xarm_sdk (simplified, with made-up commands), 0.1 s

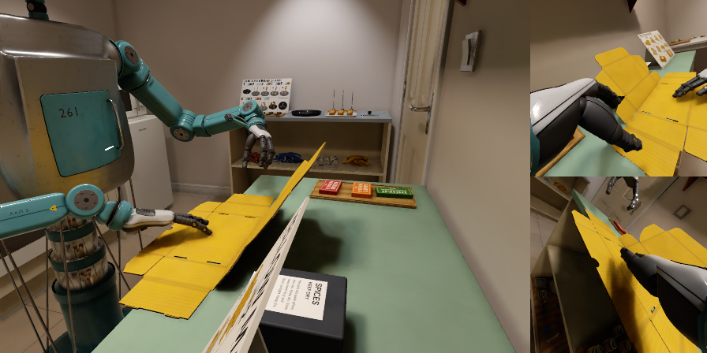R 384 -60 770, 24 17 -96, 75 59 29, 21, tips 55 103 75, 27 141 100, 4 138 116. L 497 229 903, -8 -53 -84, -79 55 -27, 77, tips 18 2 124, 21 -90 125, 4 -90 125. Base. Camera 788 -605 1162, -28 90 -32, 96 29 -3
right.set_servo_cartesian([384.2, -60.2, 769.6, 163.0, 0.5, 127.8])
right.set_gripper_position(183)
right.move_thumb(55.2, 103.5, 74.6)
right.move_index(27.2, 140.6, 99.9)
right.move_middle(3.8, 137.8, 115.9)
left.set_servo_cartesian([497.1, 229.0, 902.9, -162.2, -27.5, -133.1])
left.set_gripper_position(678)
left.move_thumb(18.2, 1.6, 124.3)
left.move_index(21.0, -89.9, 125.2)
left.move_middle(4.3, -90.0, 125.1)
base.move(0.0, 0.0, 0.0)

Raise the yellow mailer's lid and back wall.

right.set_servo_cartesian([349.3, -72.8, 771.4, 165.2, 0.2, 131.8])
right.set_gripper_position(198)
right.move_thumb(54.8, 103.8, 74.6)
right.move_index(27.1, 142.8, 96.8)
right.move_middle(3.8, 138.8, 114.9)
left.set_servo_cartesian([478.8, 215.4, 909.4, -165.8, -15.8, -140.3])
left.set_gripper_position(638)
left.move_thumb(15.2, -3.4, 124.3)
left.move_index(21.0, -89.6, 125.2)
left.move_middle(4.2, -89.4, 125.1)
